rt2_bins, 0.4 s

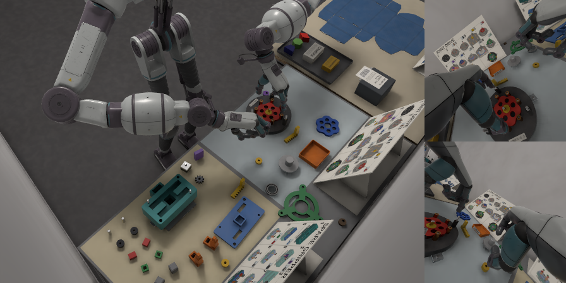R 621 -101 972, 37 33 -87, 65 57 50, 17, tips 24 32 133, 26 84 135, 9 55 93. L 528 76 963, 0 -1 -100, -99 -12 0, 70, tips 22 3 153, 21 -119 155, 9 -54 93. Base. Camera 1150 -829 2249, -40 38 -83, 66 75 3

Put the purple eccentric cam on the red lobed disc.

0 128 128 128 128 128 128 217 128 128 128 128 128 128 128 128 128 113 142 128 129 128 161 153 128 118 127 128 139 126 128 128 128 128 128 128
